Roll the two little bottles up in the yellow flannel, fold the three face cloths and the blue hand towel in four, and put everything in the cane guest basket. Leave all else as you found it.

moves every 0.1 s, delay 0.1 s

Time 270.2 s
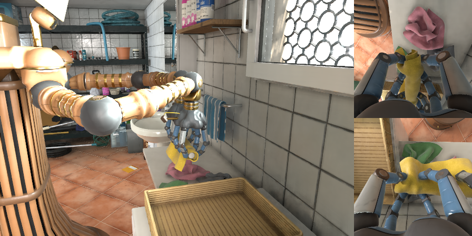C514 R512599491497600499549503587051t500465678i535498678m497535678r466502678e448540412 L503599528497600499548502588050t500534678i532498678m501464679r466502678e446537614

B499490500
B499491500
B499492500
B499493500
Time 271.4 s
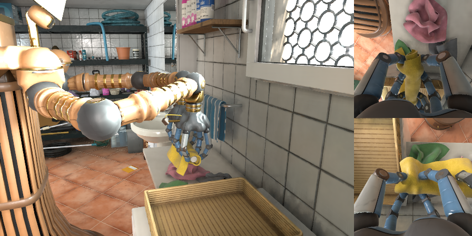C514 R514599482497600499549502587051t500465678i535498678m497535678r466502678e449540404 L505599520497600500548502588050t500534678i532498678m501464679r466502678e447537606

B499499500
B499497500
B500496500
B500495500
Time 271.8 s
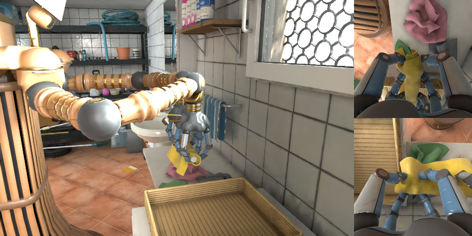C514 R514599482497600499549503587051t500465678i535498678m497535678r466502678e449540404 L505599519497600499548502588050t500534678i532498678m501464679r466502678e447537606

B499495500
B499494500
B499493500
B499492500
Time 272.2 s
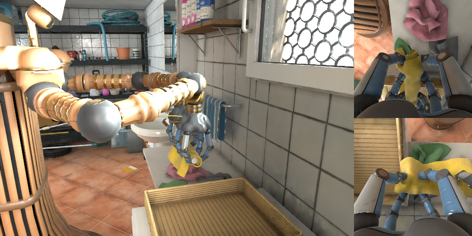C514 R515599479497600499549503587051t500465678i535498678m497535678r466502678e450540400 L505599517497600499548502588050t500534678i532498678m501464679r466502678e448537602

B499491500
B499491500
B499490501
B499490500
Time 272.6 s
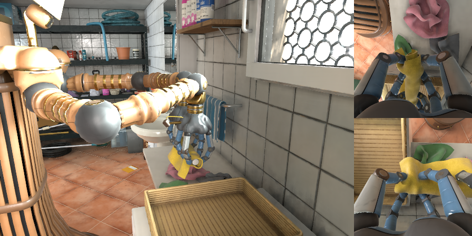C514 R515599476497600499549503587051t500465678i535498678m497535678r466502678e450540398 L506599513497600499548502588050t500534678i532498678m501464679r466502678e449537599

B498490500
B498490500
L498498501 B499489500
B499489500
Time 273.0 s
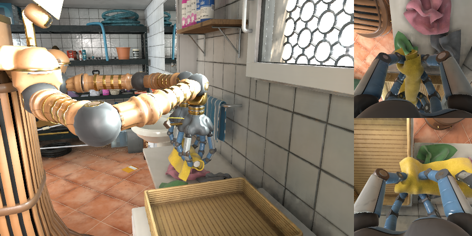C514 R516599472497600499549503587051t500465678i535498678m497535678r466502678e451540393 L507599509497600499548502588050t500534678i532498678m501464679r466502678e449537595

B499490500
B499491500
B499491500
B499491501
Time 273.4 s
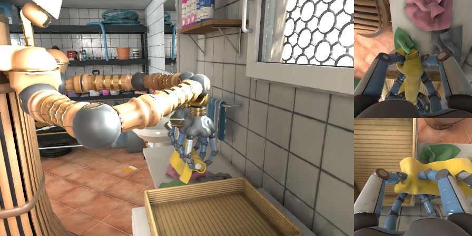C514 R517599467497600499549502587051t500465678i535498678m497535678r466502678e452540389 L508599504497600500548502588050t500534678i532498678m501464679r466502678e450537591

B499492500
B499493500
B499494500
B499495500
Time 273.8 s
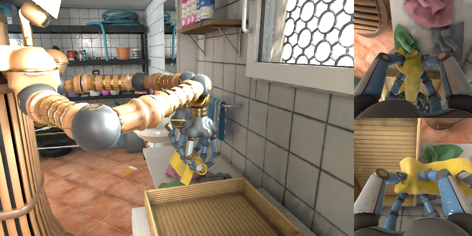C514 R518599463497600499549502587051t500465678i535498678m497535678r466502678e453540385 L509599501497600500547502588050t500534678i532498678m501464679r466502678e451537587

B499496500
B499496500
hold
hold
